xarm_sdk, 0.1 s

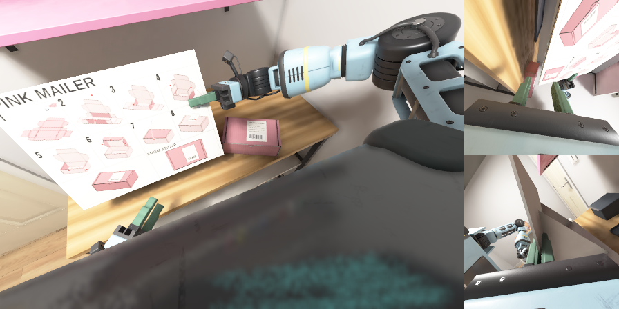R 520 -66 1058, -5 100 0, 87 4 -49, 3. L 345 121 900, 76 -64 -8, 7 -4 100, 40. Base. Camera 151 -27 1353, 50 -21 -84, -38 -92 0
right.set_servo_cartesian([520.2, -65.6, 1057.7, -90.5, -60.6, 3.3])
right.set_gripper_position(22)
left.set_servo_cartesian([344.6, 121.1, 900.1, 94.7, 0.7, 50.0])
left.set_gripper_position(309)
base.move(0.0, 0.0, 0.0)

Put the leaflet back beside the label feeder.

right.set_servo_cartesian([520.5, -34.2, 1029.5, -89.1, -60.4, 3.1])
right.set_gripper_position(0)
left.set_servo_cartesian([344.5, 121.1, 900.4, 94.7, 0.7, 50.0])
base.move(0.0, -0.2, 0.0)
